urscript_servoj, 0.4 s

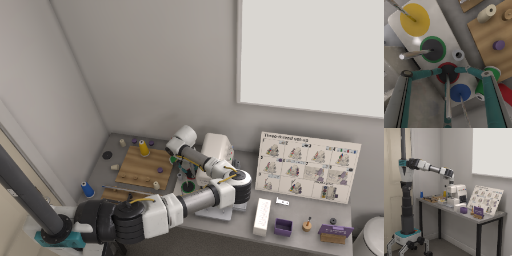R joints 62 63 -83 113 70 -77 32, 503 -324 818, 1 0 -100, 94 34 1, 39, tips 0 -25 198, 24 13 199, -23 12 199. Torso joints 403. Base. Camera -418 -512 2281, 63 11 -77, 6 -99 -9
servoj([1.0794, 1.0956, -1.4498, 1.9679, 1.2138, -1.3481, 0.5501])
rq_move(198)
set_thumb([0.000, -0.025, 0.198])
set_index([0.024, 0.013, 0.199])
set_middle([-0.023, 0.012, 0.199])
set_torso([0.403])
set_base([0.000, 0.000, 0.0000])

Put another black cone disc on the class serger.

servoj([1.0802, 1.0961, -1.4492, 1.9677, 1.2151, -1.3483, 0.5494])
rq_move(166)
set_thumb([0.000, -0.037, 0.199])
set_index([0.031, 0.018, 0.200])
set_middle([-0.032, 0.019, 0.200])
set_base([0.000, 0.000, 0.0001])
